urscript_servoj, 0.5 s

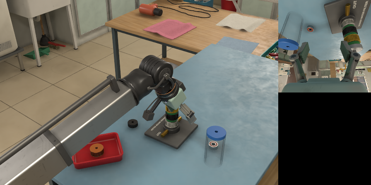R joints 12 106 196 196 0 -77 0, 961 -186 147, 47 -9 -88, 20 98 0, 77. Torso joints 449. Base. Camera 219 -646 788, 64 55 -54, 63 -77 -4
servoj([0.2022, 1.8417, 0.196, 0.196, 0.0047, -1.3407, -0.0003])
rq_move(52)
set_torso([0.449])
set_base([0.000, 0.000, 0.0000])

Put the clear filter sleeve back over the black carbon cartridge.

servoj([0.3116, 1.8632, 0.251, 0.251, -0.0035, -1.6471, 0.0043])
